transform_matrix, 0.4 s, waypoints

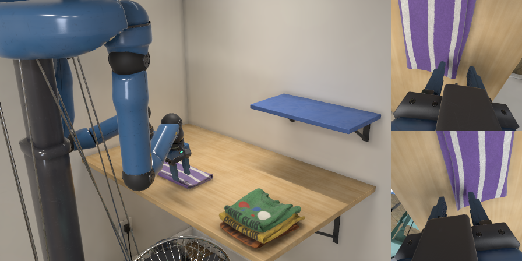R 372 -59 56, 14 0 -99, 99 0 14, 47. L 372 134 55, 14 0 -99, -99 0 -14, 47. Base. Camera -617 -1297 815, 62 71 -34, 75 -67 -4
right matrix: -0.002 0.990 0.144 0.372 1.000 0.002 0.000 -0.059 -0.001 0.144 -0.990 0.056; gripper: 0.047
left matrix: 0.001 -0.990 0.142 0.372 -1.000 -0.001 0.003 0.134 -0.003 -0.142 -0.990 0.055; gripper: 0.047
base: 0.000 0.000 0.000

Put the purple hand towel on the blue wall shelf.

right matrix: 0.000 0.985 0.172 0.384 1.000 0.000 -0.003 -0.041 -0.003 0.172 -0.985 0.048; gripper: 0.052
left matrix: -0.001 -0.985 0.173 0.384 -1.000 0.001 0.000 0.116 0.000 -0.173 -0.985 0.049; gripper: 0.052
